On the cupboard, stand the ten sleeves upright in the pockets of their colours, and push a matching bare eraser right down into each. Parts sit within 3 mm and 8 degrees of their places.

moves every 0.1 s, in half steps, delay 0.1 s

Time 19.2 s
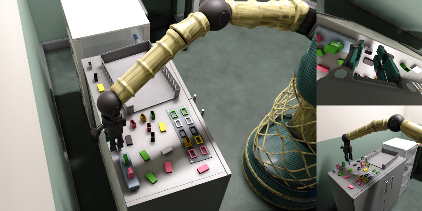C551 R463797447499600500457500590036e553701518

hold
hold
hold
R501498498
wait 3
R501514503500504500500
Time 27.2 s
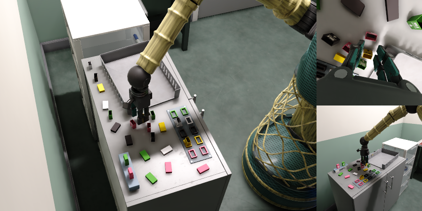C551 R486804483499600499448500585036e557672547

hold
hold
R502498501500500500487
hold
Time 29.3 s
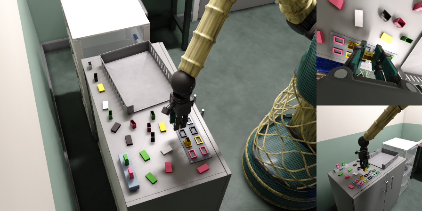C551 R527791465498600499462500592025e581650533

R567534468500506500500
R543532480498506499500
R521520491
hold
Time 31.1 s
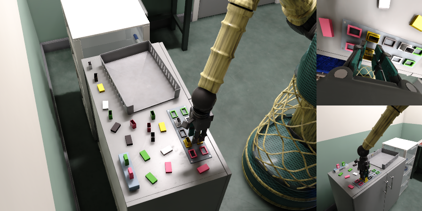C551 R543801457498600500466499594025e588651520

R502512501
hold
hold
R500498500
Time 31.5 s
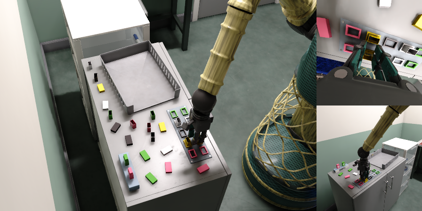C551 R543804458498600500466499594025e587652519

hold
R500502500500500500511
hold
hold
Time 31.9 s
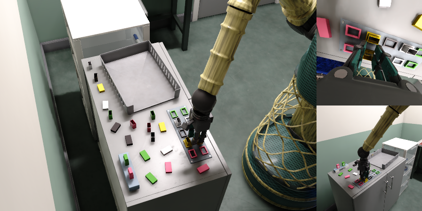C551 R543804458498600500466500594026e587652519

hold
hold
hold
R501476498
R496454500
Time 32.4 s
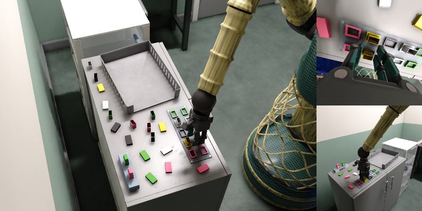C551 R543804458497600500466500594036e587653519

R466452504500506500500e494488528
R428468507501514498500e472508526
R394486507501518498500e457528518
R382498509500520500500
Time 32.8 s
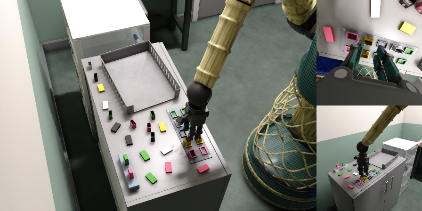C551 R535794458498600500471499596036e586651524

R377502509500522500500
R379508510500522500500
R389514508499518502500
R412514507499514502500
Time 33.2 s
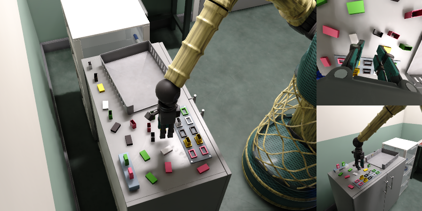C551 R508795460499600500487499599036e574661525

R452506504499508502500
R486500501
hold
hold
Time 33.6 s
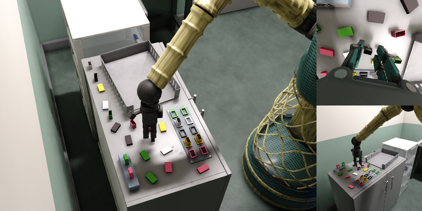C551 R496797461499600500493500600036e568668525

hold
hold
R501516498500502500500
R501532498
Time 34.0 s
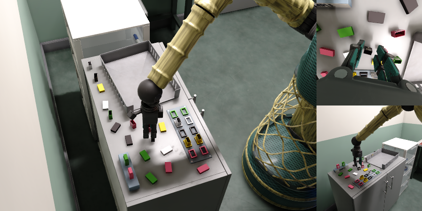C551 R496797461499600500493500600036e569667525

R500536500500502500500
R500528500
R502516501
R502508501
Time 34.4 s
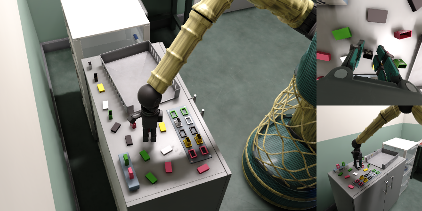C551 R496803461499600500495500600036e567671523

hold
R500500500
R501498498500500500487
hold
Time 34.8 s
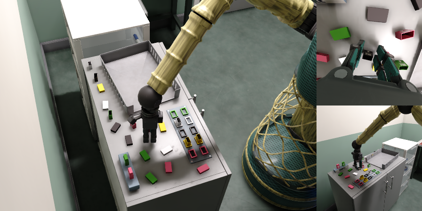C551 R496805461499600500495500600036e567672523

hold
R500500500
hold
hold
R517474502500496500500
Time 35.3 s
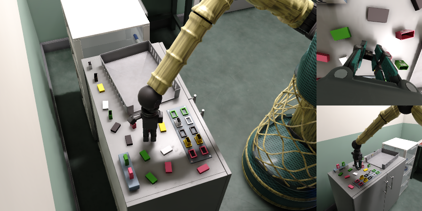C551 R496805461499600500495500600025e567672523

R538450505500490500500e526454523
R568448509500482500500e537440529
R593468513502476501500e540440526
R603490512500474500500e541446522
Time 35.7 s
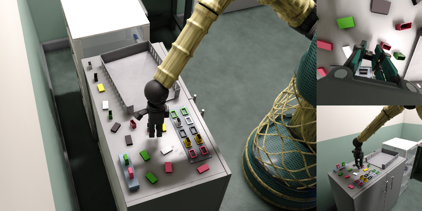C551 R504797462499600500487500599025e572663527

R602504514501474498500e534458516
R577512512501480498500
R548516508501488498500
R521512502501494498500
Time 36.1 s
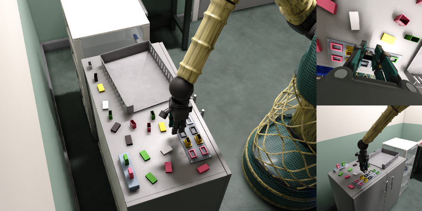C551 R525797465498600500470500595025e579654530

R504504500
hold
R500500500
R500502500
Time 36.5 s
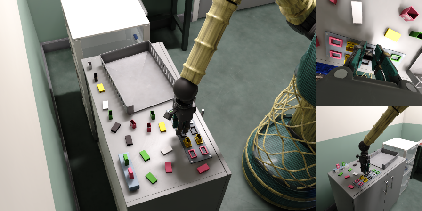C551 R527798466499600500467499594025e580654530

R500508500
R500514500
R501516498501500498500
R501512498
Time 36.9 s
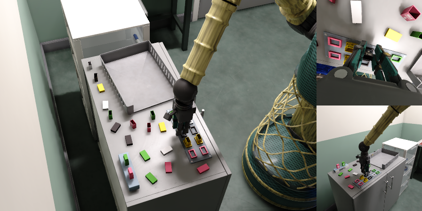C551 R527800466499600500467500594025e579655529

R500512500
R500512500
hold
hold
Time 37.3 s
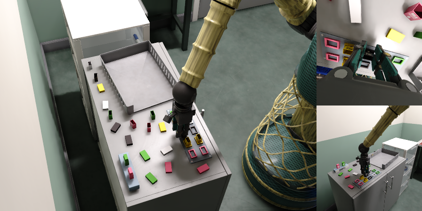C551 R527803466499600500467499594025e577656528

hold
R502500501
hold
hold
R502500501
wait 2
R502500501500500500511
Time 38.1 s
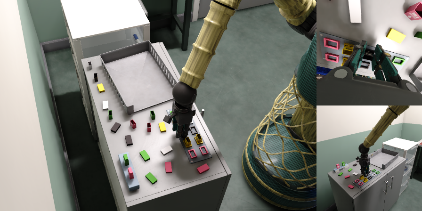C551 R527804466499600500467499594025e577656528

hold
hold
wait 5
R499498497
hold
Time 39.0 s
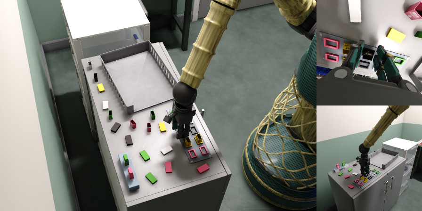C551 R527804466499600500467500594036e577656528

hold
hold
R494466506
R481436515
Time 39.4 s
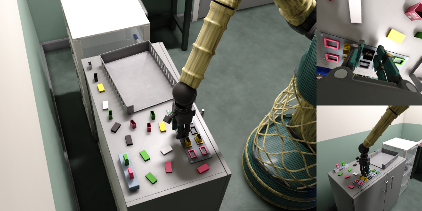C551 R527803466500600500467499594036e577656528

R451442537
R419472561500502500500
R399500573500504500500e454524560
R398512572e447534556
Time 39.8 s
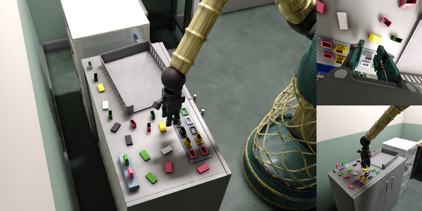C551 R514793475499600500468500595036e576653537

R414516563499502502500
R434518546
R463512526
hold
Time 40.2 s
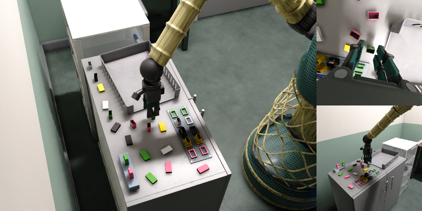C551 R496796487499600499469500595036e566660547

hold
hold
hold
hold
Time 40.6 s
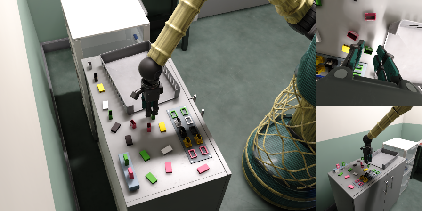C551 R496796488499600500469500595036e565661548

R500516500
R501532498
R501536498
R500528500
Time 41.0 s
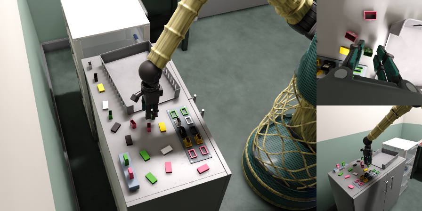C551 R496801488499600500469500595036e564663546

R502516501
R503506499
R501502498
hold
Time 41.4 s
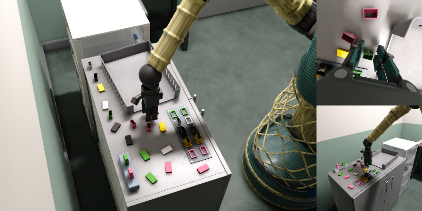C551 R496804488499600500469500595036e563665545

R500498500500500500487
R500498500
hold
hold
